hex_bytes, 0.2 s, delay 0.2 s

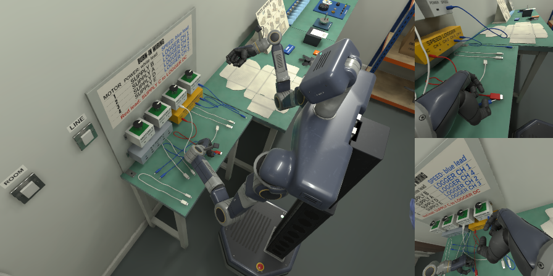R 136 844 1043, -54 48 -69, -67 26 70, 6, tips 17 32 106, 18 63 108, 6 43 74, -10 40 66, -21 39 60. L 57 1190 778, 47 88 9, 14 3 -99, 6, tips 17 -32 107, 18 -62 108, 6 -43 75, -10 -40 67, -22 -39 59. Base. Camera 1216, 2 81 59, 100 -2 0

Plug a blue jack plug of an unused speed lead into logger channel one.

800800800800800800EDF8008008008008008008008008008008008008008008007F680A8167F380982AF09800800800800800800800800800800800800800800800800800800
